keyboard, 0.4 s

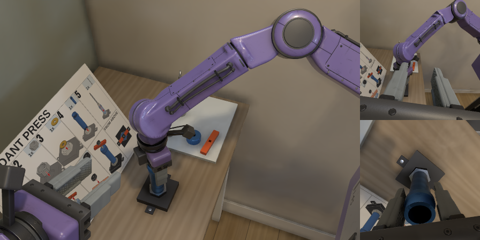R -67 764 504, 0 100 0, 47 0 -88, 49. L -121 431 277, 46 31 84, 88 0 -48, 42. Base. Camera 871, 0 74 67, 100 1 0

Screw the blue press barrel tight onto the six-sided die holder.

R> q51
